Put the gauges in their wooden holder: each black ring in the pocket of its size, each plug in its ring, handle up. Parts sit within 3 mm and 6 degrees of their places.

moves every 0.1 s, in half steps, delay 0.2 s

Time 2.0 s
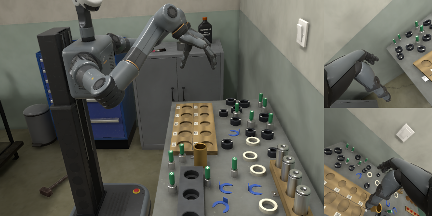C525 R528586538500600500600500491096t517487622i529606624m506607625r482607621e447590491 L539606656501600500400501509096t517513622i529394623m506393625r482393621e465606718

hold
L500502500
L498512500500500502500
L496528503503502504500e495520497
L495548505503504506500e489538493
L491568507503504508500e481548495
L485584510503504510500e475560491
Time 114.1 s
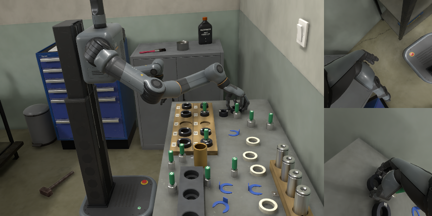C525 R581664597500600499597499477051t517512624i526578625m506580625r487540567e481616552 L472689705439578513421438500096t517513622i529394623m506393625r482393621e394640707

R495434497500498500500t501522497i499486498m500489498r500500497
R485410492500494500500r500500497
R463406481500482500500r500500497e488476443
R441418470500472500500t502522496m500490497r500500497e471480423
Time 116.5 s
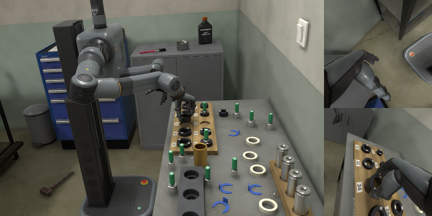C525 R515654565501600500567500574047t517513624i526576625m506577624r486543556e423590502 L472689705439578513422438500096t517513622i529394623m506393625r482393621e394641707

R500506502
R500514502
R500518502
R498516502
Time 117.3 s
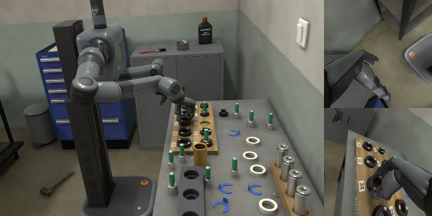C525 R515658565501600499568500574047t517513624i526576625m506577624r486543556e423593502 L472689705439578513421438500096t517513622i529394623m506393625r482393621e394641707

hold
R498502500
hold
hold
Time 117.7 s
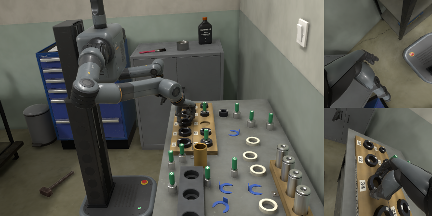C525 R515660565501600500568500574047t517513624i526577625m506577624r486543556e423594503 L472689705439578513422438500096t517513622i529394623m506393625r482393621e394641707

Rt502517497i499490498m500493498
R498496500t501506500i500497500m500498500
Rt500499500i500501500m500501500
R498494500t500499500i500501500m500501500
R498484500t500498500i500501500m500501500
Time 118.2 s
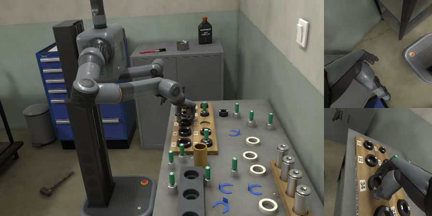C525 R515660565501600500568500574049t517513624i526578625m506578625r486543556e423594503 L472689705439578513422438500096t517513622i529394623m506393625r482393621e394641707

R502468500t500498500i500502500m500502500
R511448505t500495500i501506500m500505500r500499502
R524432513t500494500i501509500m500508500r500499505
R548432526r500498507
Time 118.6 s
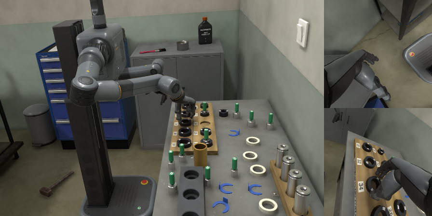C525 R515655565501600500568500574053t517510624i527580625m506580625r486543556e423592502 L472689705439578513421438500096t517513622i529394623m506393625r482393621e394641707

R567444535r500498506
R580460541r500499505
R585476545r500500504
R587492546t500501500
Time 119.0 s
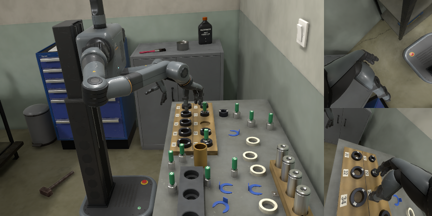C525 R526642571501600500567500574066t516505624i527588625m506588625r487540563e433594504 L472689705439578513421438500096t517513622i529394623m506393625r482393621e394641707

R587506546500502500500
R587520544
R582532541
R574546538
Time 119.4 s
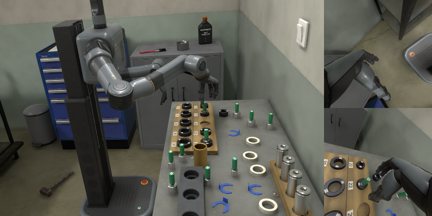C525 R545641581500600500568500573066t517505624i527588625m506588625r487540567e453603513 L472689705439578513421438500096t517513622i529394623m506393625r482393621e394641707

R563554532
R545556522
R528550514
R513538504
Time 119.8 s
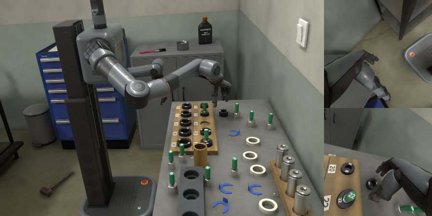C525 R560650589499600500568501573066t517506624i527588625m506588625r487540567e467608525 L472689705439578513421438500096t517513622i529394623m506393625r482393621e394641707

R504524499
R500514498
hold
hold
